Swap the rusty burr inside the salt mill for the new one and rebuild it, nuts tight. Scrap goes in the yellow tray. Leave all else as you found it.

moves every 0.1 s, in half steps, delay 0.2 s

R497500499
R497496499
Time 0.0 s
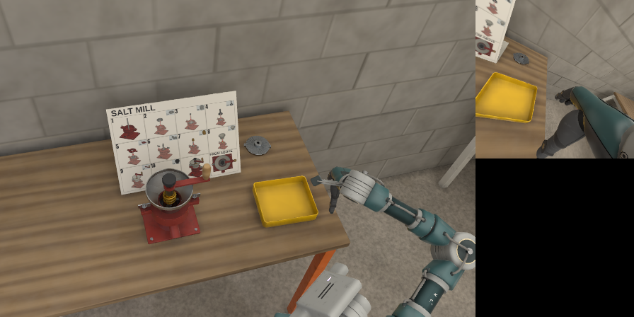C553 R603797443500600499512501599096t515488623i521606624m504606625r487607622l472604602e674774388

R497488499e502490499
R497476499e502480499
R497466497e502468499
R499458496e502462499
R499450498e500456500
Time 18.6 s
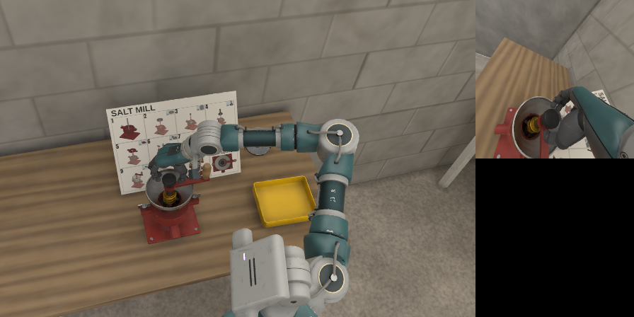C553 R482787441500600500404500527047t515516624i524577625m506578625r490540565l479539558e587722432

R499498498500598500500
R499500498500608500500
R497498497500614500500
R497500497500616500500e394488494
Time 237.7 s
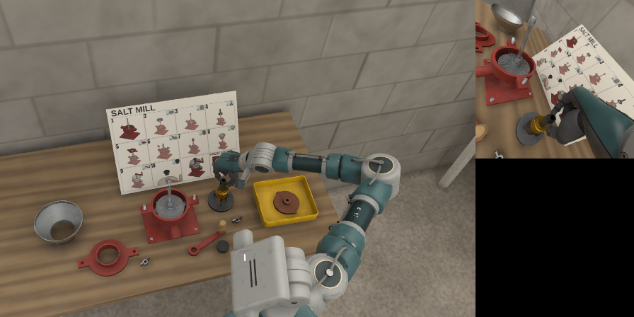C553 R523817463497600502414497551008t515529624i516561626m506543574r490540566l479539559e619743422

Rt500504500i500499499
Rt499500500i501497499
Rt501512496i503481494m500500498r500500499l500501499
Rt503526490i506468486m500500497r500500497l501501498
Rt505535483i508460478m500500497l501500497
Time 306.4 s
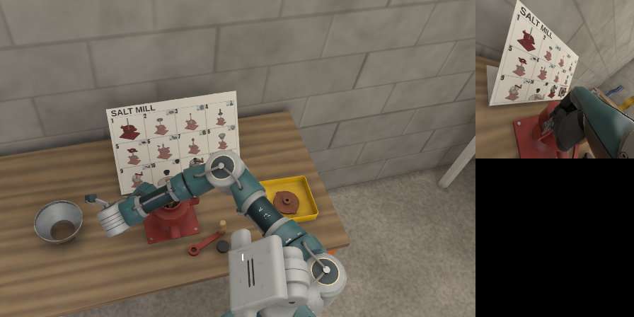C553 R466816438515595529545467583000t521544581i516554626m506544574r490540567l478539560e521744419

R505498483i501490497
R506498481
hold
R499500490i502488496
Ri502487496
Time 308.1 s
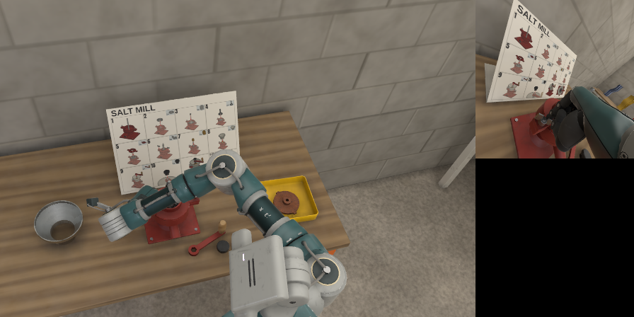C553 R467816435515594529545467583000t521544580i518543623m506544574r490540567l478539560e521744419

hold
Ri501495498
R497500492
R498498488i500496498
R498498488i500496498
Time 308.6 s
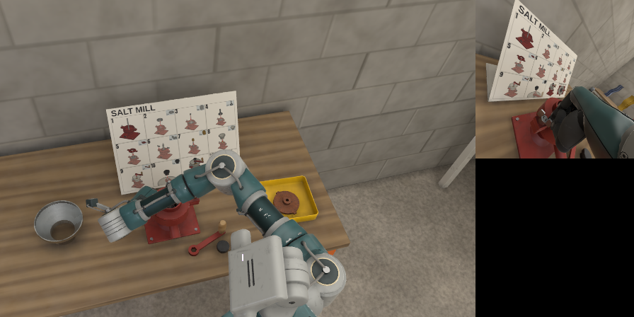C553 R467816435515595529545467583000t521543581i518542623m506544574r490540567l478539560e521744419

R499498490i500496498
Ri499497499
Ri499498499
hold
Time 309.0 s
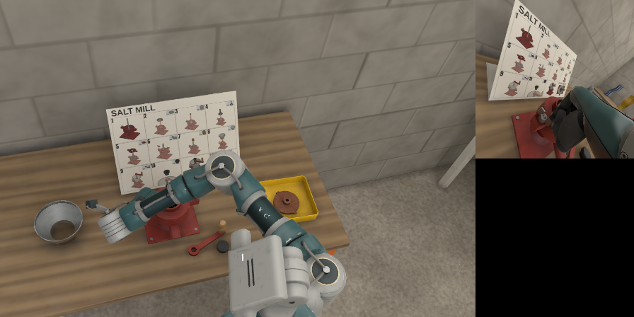C553 R467816434515595529545467583000t521543580i518544623m506544574r490540567l478539560e521744419

R497500492i499498499
R493500486i499499499
R492498482i498499499
Ri499497499
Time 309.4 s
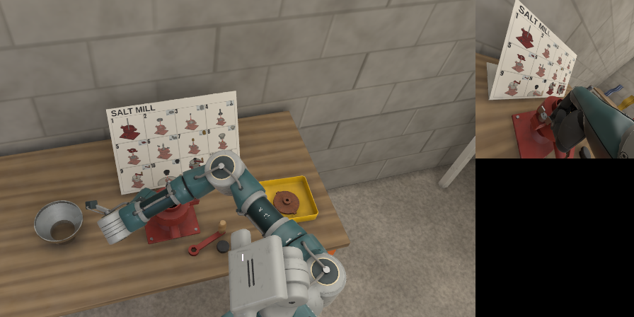C553 R467816433515595529545467583000t521543581i518545623m506544574r490540567l478539560e521744419

Ri499498499
hold
Ri498500499
R496498495i498501500
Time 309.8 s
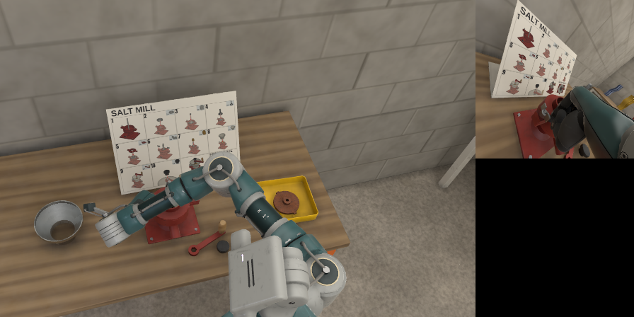C553 R466816431515595529545468583000t521544581i518545623m506544574r490540567l478539560e520745418

R488498489
R486500490i497502501
R491500493
hold
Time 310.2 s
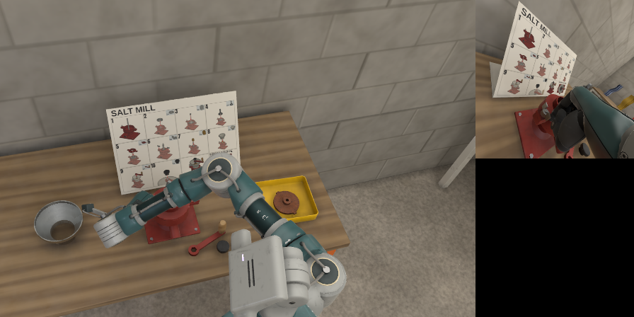C553 R465816430515595529545467583000t521544581i517549625m506544574r490540567l478539560e519745417

Ri499495498
hold
R495500498i499494498
R486498496i499496499
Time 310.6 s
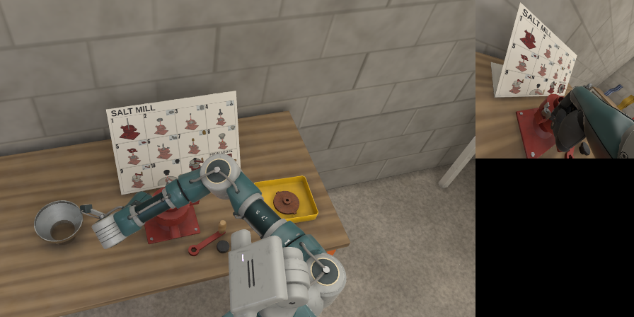C553 R464816430515595529545467583000t521544581i517549625m506544574r490540567l478539560e519745417

R483498495i499496498
R488500496i499495498
Ri499498499
Ri499499499
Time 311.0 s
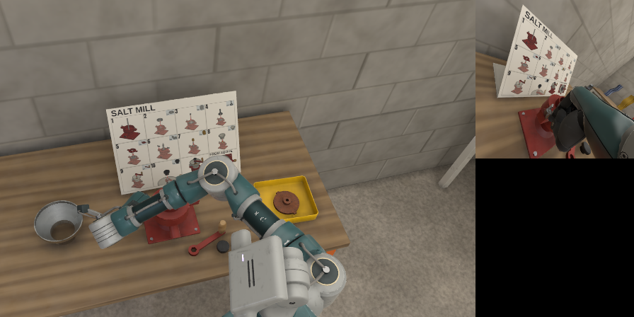C553 R462816430515595529545468583000t521544580i518545624m506544574r490540567l478539560e517746416

hold
R496498501i498502501
R489498504i497504501e489494493
R487498505
Ri498501500
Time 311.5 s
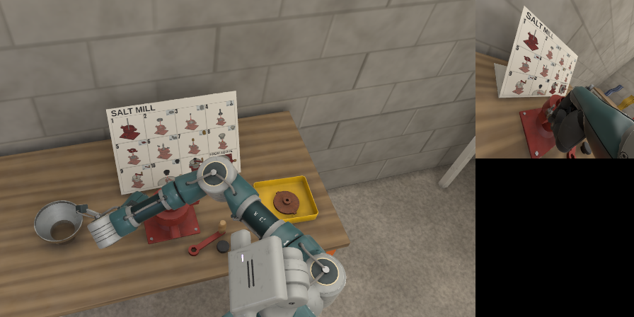C553 R461816430515595529545468583000t521543580i518544623m506544574r490540567l478539560e516745415

R498498501i498501500
Ri498502500
hold
R497498503
R491498512
